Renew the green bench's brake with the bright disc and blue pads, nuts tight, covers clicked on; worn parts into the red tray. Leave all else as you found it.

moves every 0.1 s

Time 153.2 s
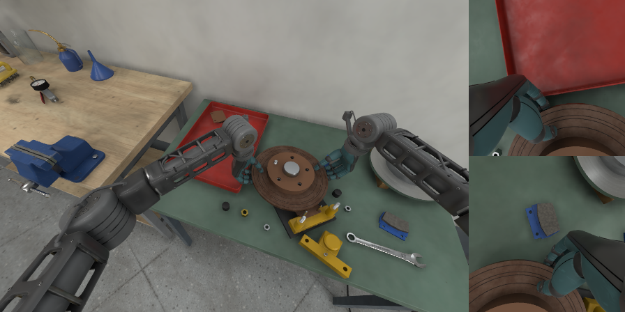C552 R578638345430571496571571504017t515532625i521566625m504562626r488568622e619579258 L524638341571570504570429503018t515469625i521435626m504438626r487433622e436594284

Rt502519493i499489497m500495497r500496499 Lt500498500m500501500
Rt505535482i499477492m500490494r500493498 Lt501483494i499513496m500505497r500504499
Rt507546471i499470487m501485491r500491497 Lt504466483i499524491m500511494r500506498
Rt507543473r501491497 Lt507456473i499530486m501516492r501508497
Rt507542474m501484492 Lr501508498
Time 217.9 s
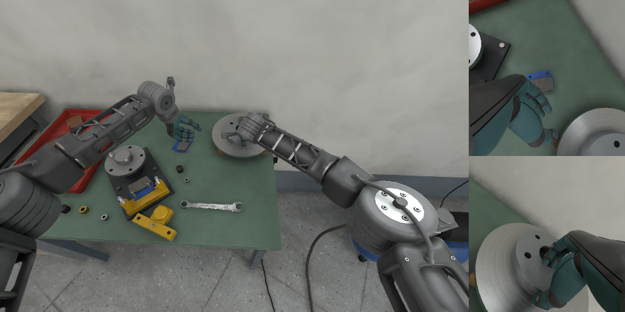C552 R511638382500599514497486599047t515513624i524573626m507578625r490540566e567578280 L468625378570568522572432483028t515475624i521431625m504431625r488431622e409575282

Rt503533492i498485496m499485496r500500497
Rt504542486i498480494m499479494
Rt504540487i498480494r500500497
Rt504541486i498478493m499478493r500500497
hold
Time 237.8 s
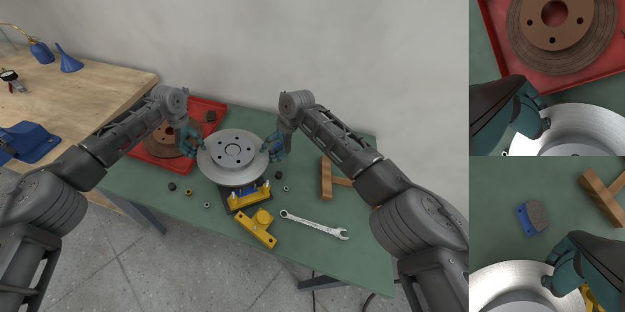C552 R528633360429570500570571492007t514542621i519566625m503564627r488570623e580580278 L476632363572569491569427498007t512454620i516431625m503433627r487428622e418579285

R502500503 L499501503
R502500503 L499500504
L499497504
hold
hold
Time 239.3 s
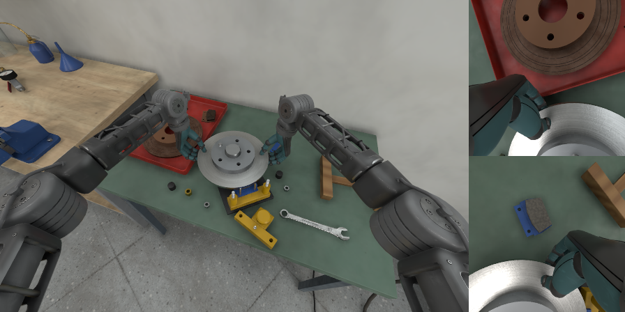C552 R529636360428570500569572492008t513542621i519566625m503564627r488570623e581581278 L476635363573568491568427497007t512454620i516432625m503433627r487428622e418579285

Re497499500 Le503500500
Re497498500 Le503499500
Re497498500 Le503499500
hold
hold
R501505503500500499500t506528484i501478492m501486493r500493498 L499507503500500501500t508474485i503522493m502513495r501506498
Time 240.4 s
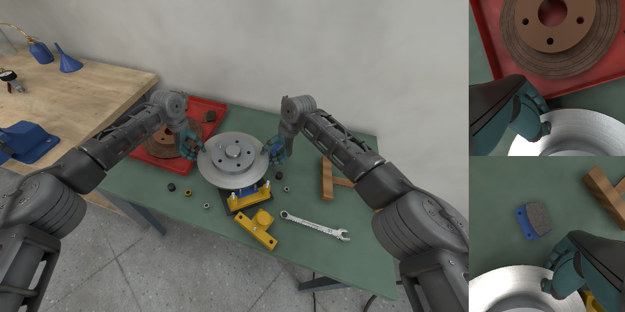C552 R531636361428570501569572492017t512537622i519569625m503568627r487574623e582581277 L474635364573568492568427497015t510460621i516429625m502431627r486425622e417580284

R508504498i500501500r500501500 L492505498t502499499i500502500m500501500r500503500
R507502498i500497500r500496500 L491505498t501497499i500505500m500499500r500506500
R507501498t501502499i500495500r500494500 L490505499t501497498i500507500r500506500
R507502498 L491505499t501496499
R505502499t501503499 L494505498t501496498m500497501
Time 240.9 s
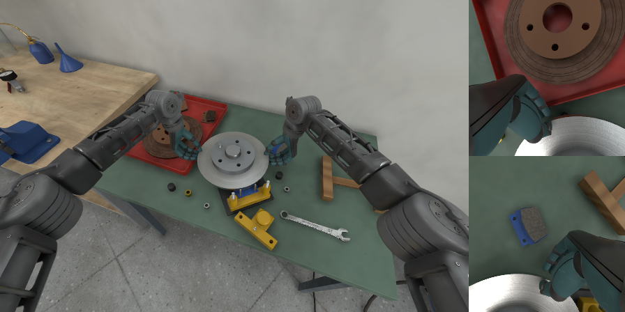C552 R535637360429570500570571492019t513533622i519566625m503569627r487569622e584582277 L470636364572569492569427497012t511461621i516435625m503431626r487431622e416580283

Rt501504498
hold
Rt501505498 Lt501495498
R501498499t501506498 L498502498
R502486499t501507498 L497492498t501495498
R504472498t501506498 L497480498t501495498
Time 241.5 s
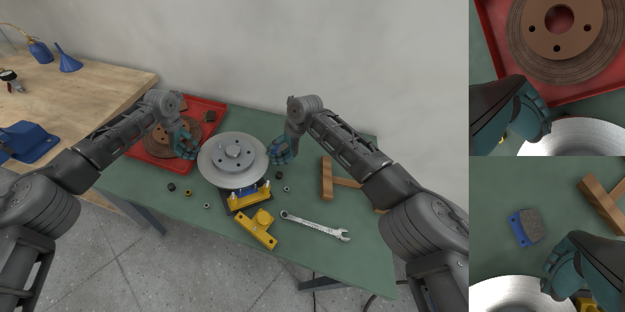C552 R535634360429570500570571492013t514539620i519565625m503569627r487569622e585581277 L470634364572569491569428497008t512456619i516436625m503430627r487432622e415579283

R513467491501495497500t500496501i501500500m500500499 L498473500t500507502i502499500m500501499
R524470482503488495500t500490504m501499499r500499500 L498475500t501513504i503498500m501502499r501501500
R533479473503484493500t500489504i502501500m501498499r500498499e541488485 L499485499t502514505m501503499
R538486467503481491500t501492503 Lt502510503i503499500
R540490465503480490500m500498499 Lt501506502
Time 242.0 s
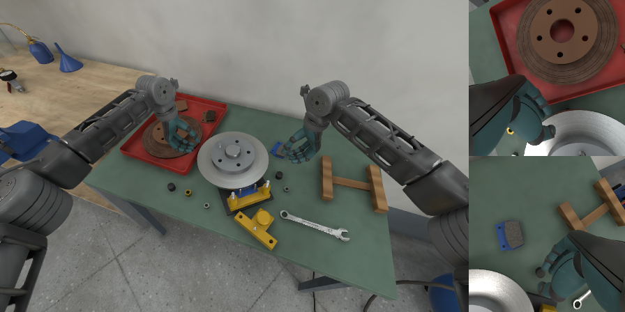C552 R549621349438578489577563512022t514530624i521566625m504568626r487567622e603575270 L469624364572569491569428497021t514469623i520434625m504433626r487433622e414575283

R539490466503480490500 L500500500
R539490466503480490500
R539490466503479491500
R539490466503479491500e535492466
R539490465504480491500e533490464
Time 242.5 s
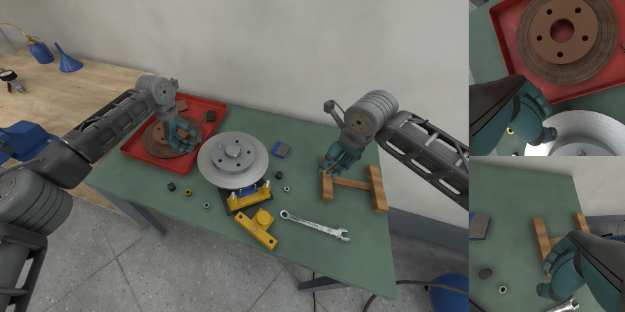C552 R572616330461589476576546546023t515528624i521566625m504567625r487567622e624571254 L469624364572569491569428497024t514472624i521434625m504433626r487433622e414575283

R539490465505480492500
R539491464506480493500
R540490465508480494500
R540491464508480495500
R540491463508480496500
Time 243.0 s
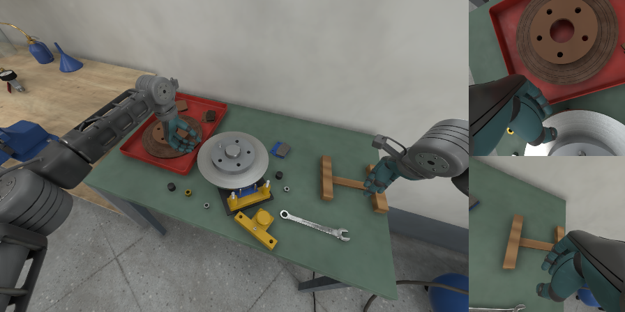C552 R595611310482596478557529577023t515528624i521566625m504567625r487567622e641569226 L469624364572569491569428497024t514472624i521434625m504433626r487433622e414575283

R540490464509480496500
R540491464509480496500
R540491463509480496500
R540491463509480496500
R539491464509481496500e489501429
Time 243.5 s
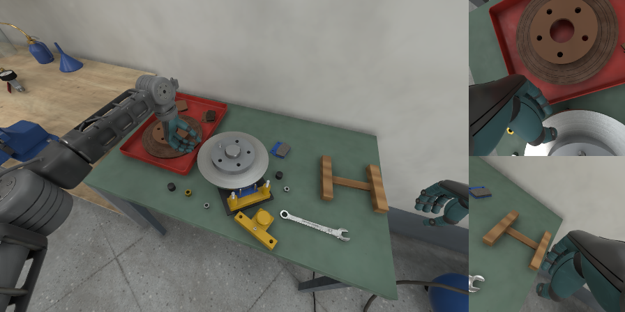C552 R617606291496600491525509596023t515528624i521566625m504567625r487567622e644566186 L469624364572569491569428497024t514472624i521434625m504433626r487433622e414575283

R534493469508483497500
R526495476506487498500
R515497487503493498500
hold
R501500501
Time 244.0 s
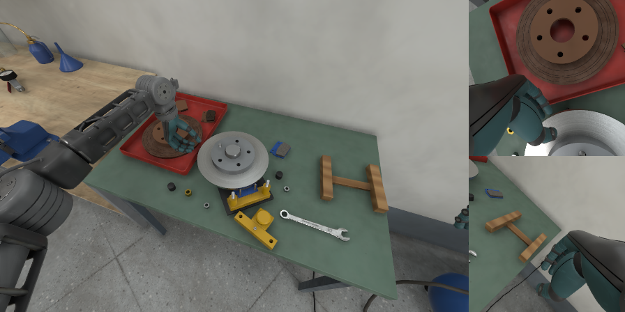C552 R629604281501600501506499600023t515528624i521566625m504567625r487567622e639568168 L469624364572569491569428497024t514472624i521434625m504433626r487433622e414575283

hold
hold
hold
R500500499 L500500499
R500501497 L500501498
R499502496 L500502497
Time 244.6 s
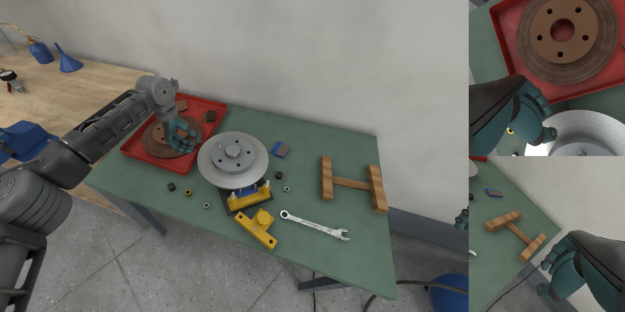C552 R629604281501600500507499600023t515528624i521566625m504567625r487567622e639568167 L469624363572569491569428497024t514472624i521434625m504433626r487433622e413575283

L500501498
R500500500
hold
hold
Lt501501500i500499501
Lt500507501i499491502m501507495r500503498
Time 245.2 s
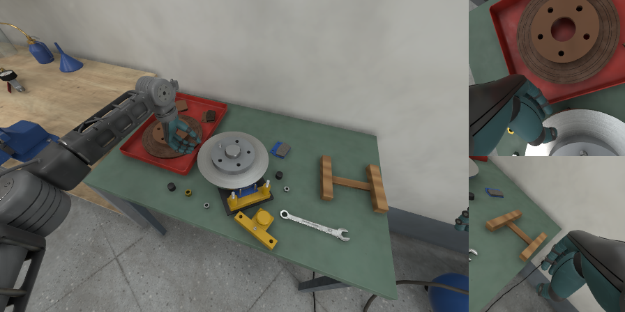C552 R629604280501600500507500600023t515528624i521566625m504567625r487567622e639568167 L469625363572569491569428497025t515473624i521433626m504433625r487433622e413576283

Lt500521502i497477502m501519481r501517488
Lt500532500i495468499m502522464r502525470
Lt501531497i496471496m502512461r502523455
Lm501505473r502509460
Lt500510498i499493498
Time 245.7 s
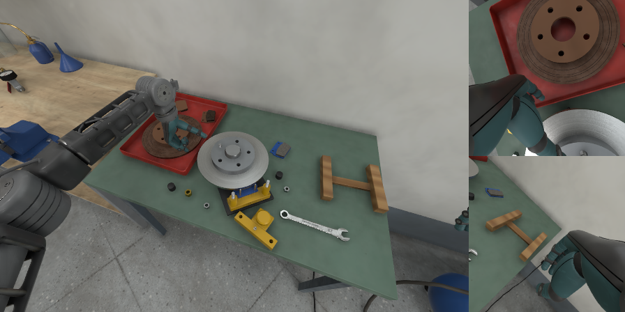C552 R629604280501600500507500600023t515528624i521566625m504567625r487567622e639568167 L469625363572569491569428497069t515510623i516395624m506456579r490461571e413576283

Lm500501494
Lm500500496r500500497
hold
L500500499500502501500t500488502i499513502
L499502495502509503500t500483502i499518502
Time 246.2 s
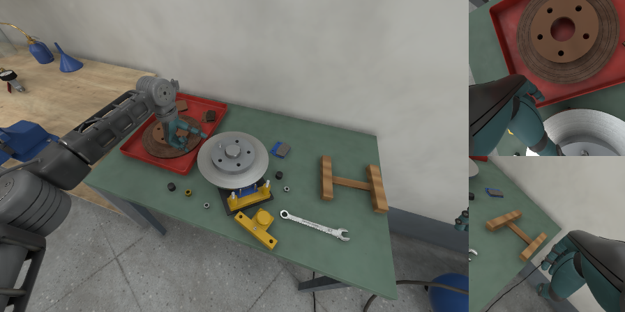C552 R629604280501600500507500600023t515528624i521566625m504567625r487567622e639568167 L469625362571570489570429495062t515506624i515402625m506457575r490460566e413576283

L499504490505517506500t500485501i500516501e493495499
L499506485507524509500t500490500i500512500
L500505483507528511500t500490500i500511500
L500506482507529511500t500487500i500512500
L500506481508529511500i500512500
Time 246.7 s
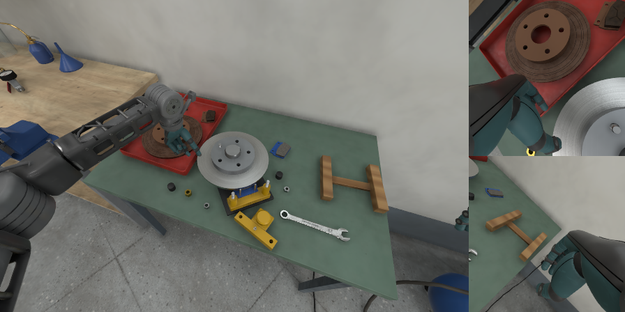C552 R629604280501600500507500600023t515528624i521566625m504567625r487567622e639568167 L467628353547583471569445452031t515486625i515423626m506457574r490460566e408574281

L499507480509529511500t500491500i500505500
L500507480509529510500t500502500
L500507480510529508500t501488498i502515497m500500498r500500499e482496491
Re500501501 L500507480511530506500t500496500i500503500m500499500r499500500e478496488
L499507479512530504500t501483497i502514497m500500499r500500499e472499483
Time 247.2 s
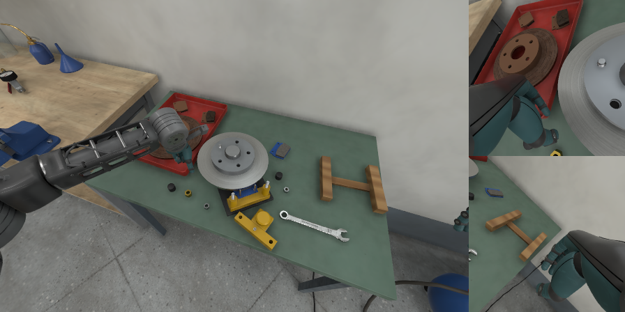C552 R629605280501600500507500600023t515528624i521566625m504567625r487567622e639567167 L466633342515595471537468413015t515476624i516434625m506457573r490460566e398572276

Re500504501 L498508478513529503500t500501500i499494501m500500501r500500501e472504481
L497507478514529501500m500500501e472502479
L498508478513529500500t499507501
L497508478513529501500
L497508479513527501500
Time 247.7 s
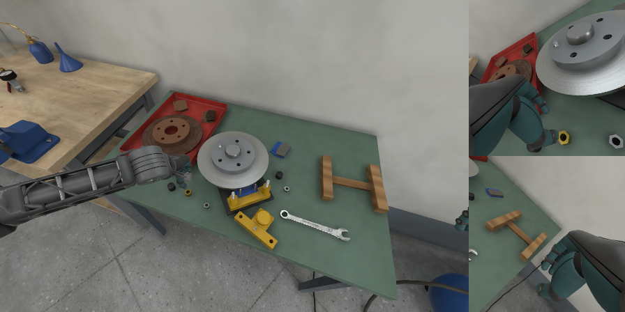C552 R629604280501600500507500600023t515528624i521566625m504567625r487567622e639569167 L464637331501600493484493401019t515477624i515430625m506457574r490460566e383574264

L498512484510521500500
L499515489506514500500
L500509495503507500500
hold
L500500501
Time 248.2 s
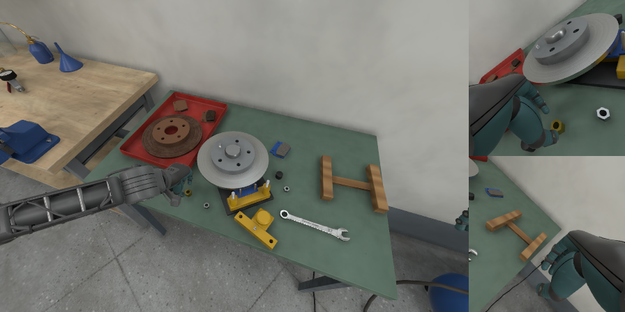C552 R629604280501600500507500600023t515528624i521566625m504567625r487567622e639569167 L464641327501600501467501406019t515477624i515429625m506457574r490460567e377576257

hold
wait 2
L500501500
L500504499
L501506499500501500500
L501506498
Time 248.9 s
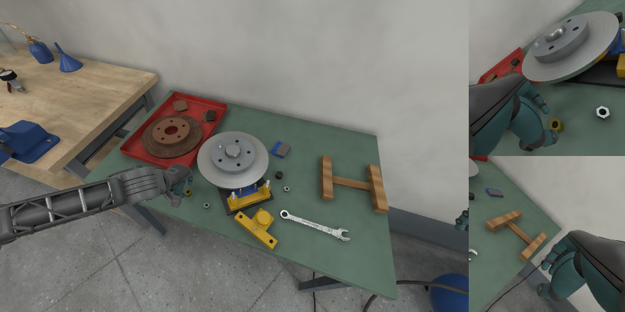C552 R629604280501600500507500600023t515528624i521566625m504567625r487567622e639569167 L464642327501600501466501406019t515477624i515429625m506457574r490460567e377577257

L501505499
L501505499
L501506499500501500500
L501506499
L500506500
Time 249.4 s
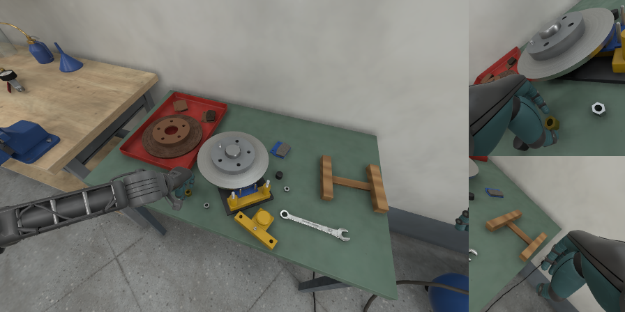C552 R629604280501600500507500600023t515528624i521566625m504567625r487567622e639569167 L464646326501600501465501406019t515477624i515429625m506457574r490460567e377578258

L500506500
L500505500
L500505500
L499505500
L500500500
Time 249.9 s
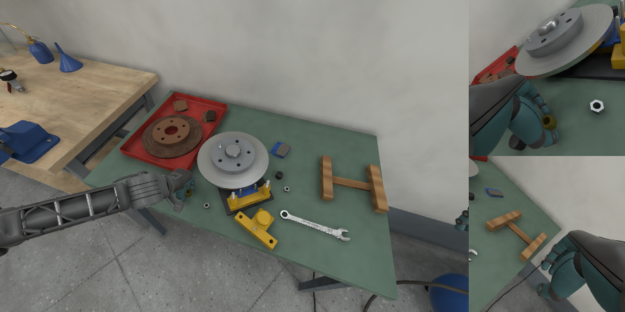C552 R629604280501600500507500600023t515528624i521566625m504567625r487567622e639569167 L465648326501600501465501406019t515477624i515429625m506457574r490460567e378579258

hold
hold
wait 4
Lt500495500i500505500
hold
Lt500495500i500505500
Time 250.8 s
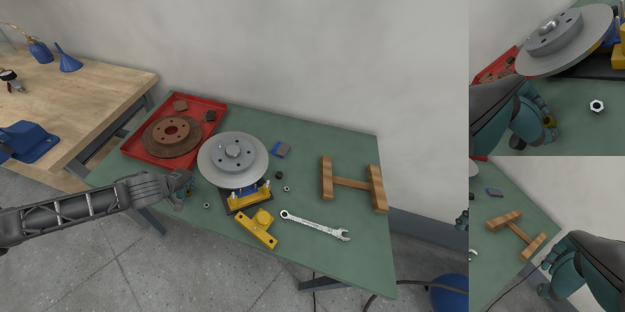C552 R629604280501600500507500600023t515528624i521566625m504567625r487567622e639569167 L465648326501600501465501406013t515473624i515433625m506457574r490460567e378579258

Lt500496500i500505500
Lt500496500i500505500
Lt500496500i500505500
Lt500501500
L499500499t501496499i501506498m500500499r500500499
Lt501490497i502511496m500500497r500500497
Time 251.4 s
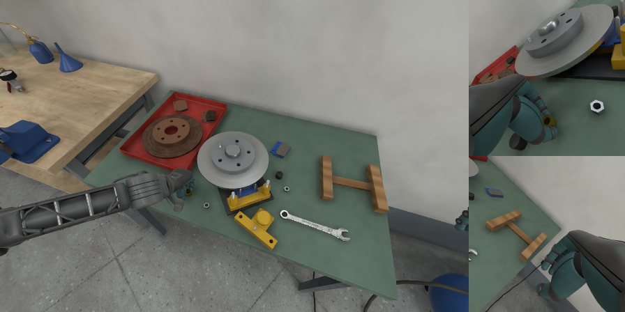C552 R629604280501600500507500600023t515528624i521566625m504567625r487567622e639569167 L464648326501600501465501406009t515471624i515438626m506457574r490460566e378579258

L500500500t501484495i502513495
Lm500500497r500500497
Lm500500497r500500497
Li502513496m500500497r500500497
Lm500500497r500500497
